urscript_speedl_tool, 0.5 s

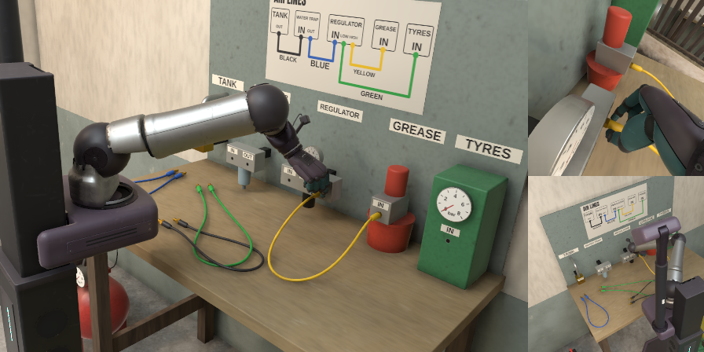R 186 568 1358, 22 94 25, 75 0 -66, 7, tips 14 31 124, 16 61 126, 7 45 63, -10 42 56, -22 42 50. Base. Camera 684, 2 36 93, 100 -6 0

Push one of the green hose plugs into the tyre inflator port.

speedl(in_tool([0.000, 0.001, 0.001, 0.00, 0.00, 0.00]), a=5)
rq_move(210)
set_thumb([0.002, -0.009, 0.002])
set_index([-0.001, 0.012, -0.001])
set_middle([0.000, -0.003, 0.016])
set_ring([0.000, -0.003, 0.014])
set_little([0.000, -0.005, 0.016])
set_base([0.000, 0.000, 0.000])
